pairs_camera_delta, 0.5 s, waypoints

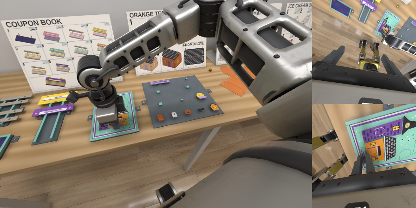R -139 69 431, 0 67 75, -24 -72 65, 12. L -306 -126 49, 0 67 75, 89 -34 30, 110. Base. Head -27 48. Camera 406, 0 -67 -75

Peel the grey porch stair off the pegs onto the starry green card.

R: position x=+0 y=+5 z=+6 grip=-12 | L: position x=+0 y=+0 z=+0 | base forward=+0 left=+0 turn_left=+0.0
